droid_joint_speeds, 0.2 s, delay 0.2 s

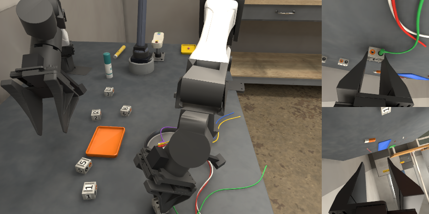R joints 31 32 72 23 101 16, 567 -15 148, 77 24 -59, -22 97 11, 48. L joints 4 50 60 46 63 -45, 597 211 19, 33 -48 -81, 82 57 0, 29. Camera 897 274 464, -80 -17 -57, -21 98 -1

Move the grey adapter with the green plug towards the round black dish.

[0.00, 0.00, 0.00, 0.00, 0.00, 0.00, 0.36, 0.00, -0.03, 0.00, 0.10, 0.00, 0.00, 0.74]
